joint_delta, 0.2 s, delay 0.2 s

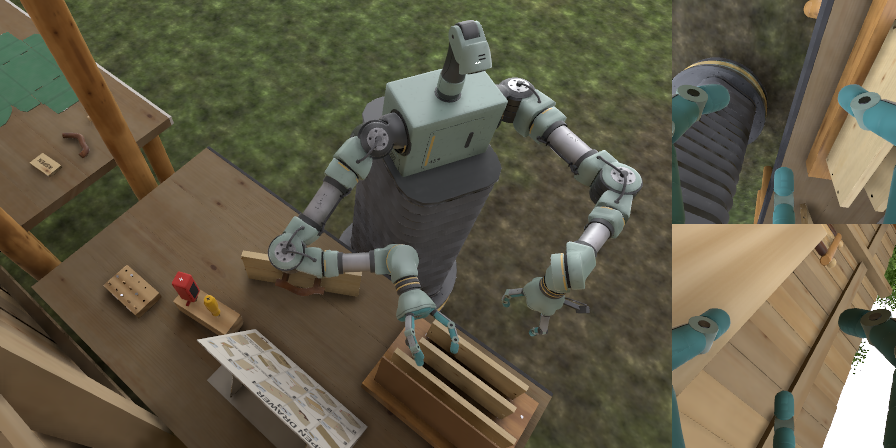R joints 52 58 -65 133 14 -91 90, 582 -289 1058, 99 -11 -9, 12 30 95, 89, tips 0 -53 147, 46 27 146, -45 26 147. L joints 96 12 -94 77 -118 106 14, 556 22 974, 1 -2 -100, 96 -29 1, 90, tips 0 53 146, 46 -27 147, -46 -26 146. Torso joints 358. Base. Camera 790 -622 2141, -48 20 -86, 36 93 2

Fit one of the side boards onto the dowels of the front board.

R570362604422975168673501t500500500i500500501m500500500 L500500500500500500500501t500500500i500500500m500500500 B500500500
